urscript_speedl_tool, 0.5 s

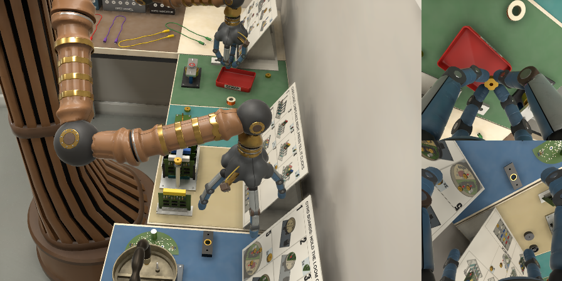R 129 960 832, 0 100 0, -21 0 98, 195, tips 0 -110 179, 109 0 179, 0 109 179, -109 0 179. L 125 1059 1644, 1 100 -1, -30 0 -96, 19, tips 0 18 179, 19 0 179, 0 -21 179, -20 0 178. Base. Camera 1973, 3 67 74, 100 -5 0

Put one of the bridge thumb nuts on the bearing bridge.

speedl(in_tool([0.000, 0.000, 0.000, 0.00, 0.00, 0.00]), a=5) # right
rq_move(0) # right
set_thumb([0.000, 0.000, 0.000]) # right
set_index([0.000, 0.000, 0.000]) # right
set_middle([0.000, 0.000, 0.000]) # right
set_ring([0.000, 0.000, 0.000]) # right
speedl(in_tool([-0.214, 0.071, 0.005, 0.01, 0.01, -0.65]), a=5) # left
rq_move(250) # left
set_thumb([0.000, 0.000, 0.000]) # left
set_index([0.000, 0.000, 0.000]) # left
set_middle([0.000, 0.000, 0.000]) # left
set_ring([0.000, 0.000, 0.000]) # left
set_base([0.000, 0.000, 0.000])
